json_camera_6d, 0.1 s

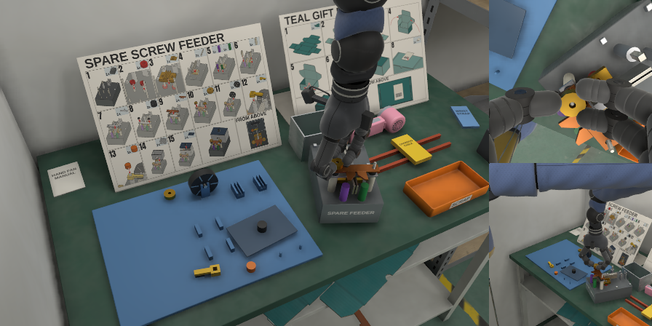R 179 5 864, 2 70 72, 62 -57 54, 13, tips 0 -20 158, 15 14 160, -15 17 160. Base. Camera 734, 0 -73 -69
{"arm": {"position": [0.179, 0.005, 0.864], "rotation": [-0.781, -0.437, 0.446, 0.624, -0.568, 0.537], "gripper": 0.013, "thumb": [0.000, -0.020, 0.158], "index": [0.015, 0.014, 0.160], "middle": [-0.015, 0.017, 0.160]}, "base": [0.000, 0.000, 0.000]}

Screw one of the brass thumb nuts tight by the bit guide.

{"arm": {"position": [0.179, 0.004, 0.866], "rotation": [-0.467, -0.614, 0.637, 0.884, -0.351, 0.310], "gripper": 0.001, "thumb": [0.000, -0.014, 0.155], "index": [0.015, 0.011, 0.159], "middle": [-0.015, 0.011, 0.157]}, "base": [0.000, 0.000, -0.001]}
